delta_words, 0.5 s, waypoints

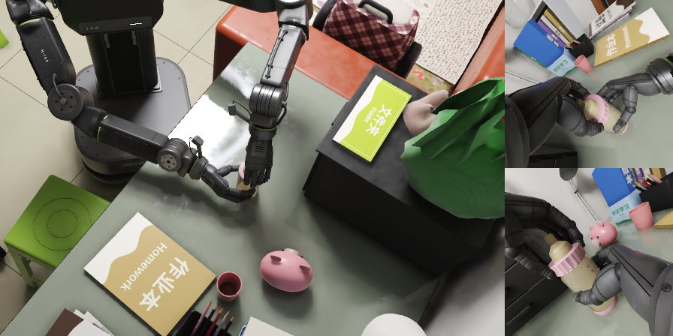R 115 1305 583, 95 21 23, 24 -1 -97, 49, tips 13 8 104, 18 70 105, 3 70 105, -11 70 102, -23 66 92. L 115 1249 586, 0 100 1, 10 -1 99, 49, tips 13 -11 104, 18 -73 105, 2 -72 106, -11 -65 102, -23 -66 92. Camera 1370, 9 90 43, 100 -10 0

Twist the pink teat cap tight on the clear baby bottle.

R down 1 tipaway 0 close 15t502536490i500481497m501489498r501496499l500500500 L right 1 up 1 tipnear 1 cw 5 close 15t501466490i500522497m501514498r500503500l500500500
